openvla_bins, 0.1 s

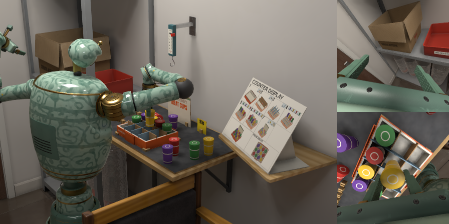R -95 0 2421, 0 93 36, -13 36 -92, 51. L -842 -361 2636, 20 5 98, 75 63 -19, 110. Base. Camera 1033, -1 -93 -36

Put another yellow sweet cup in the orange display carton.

128 135 130 128 128 128 106 128 128 128 128 128 128 255 128 128 128
